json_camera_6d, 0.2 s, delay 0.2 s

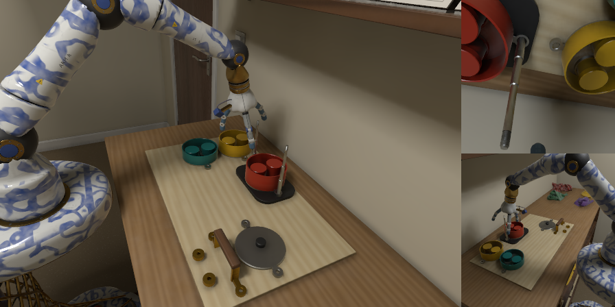R 50 -79 907, 16 73 67, -18 -65 74, 142, tips 0 -82 147, 71 40 147, -71 41 146. Base. Camera 589, 5 -84 -54
{"arm": {"position": [0.050, -0.079, 0.907], "rotation": [-0.971, 0.236, -0.031, -0.180, -0.646, 0.742], "gripper": 0.142, "thumb": [0.000, -0.082, 0.147], "index": [0.071, 0.040, 0.147], "middle": [-0.071, 0.041, 0.146]}, "base": [0.000, 0.000, 0.000]}

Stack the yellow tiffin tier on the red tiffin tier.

{"arm": {"position": [0.028, -0.128, 0.991], "rotation": [-0.976, 0.205, -0.065, -0.183, -0.631, 0.754], "gripper": 0.142, "thumb": [0.000, -0.082, 0.147], "index": [0.071, 0.040, 0.147], "middle": [-0.072, 0.041, 0.146]}, "base": [0.000, 0.000, 0.000]}
